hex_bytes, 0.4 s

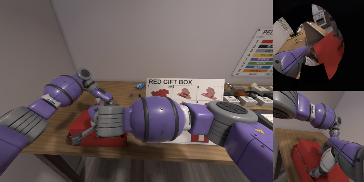R -174 362 271, -24 96 13, -50 -24 83, 43, tips 17 4 124, 15 81 125, 7 44 70, -10 41 62. L -169 412 398, -1 98 -21, -100 0 3, 34, tips 14 -13 125, 15 -80 126, 6 -44 75, -10 -40 66. Base. Head 6 34. Camera 470, 0 56 83, 100 0 0

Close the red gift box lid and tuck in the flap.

8147E87CB9347FE8059697FC7F28008008008008007FF80D80080080F800800800800800800A798067FC7F28098037F2800800800800800800800800800800800
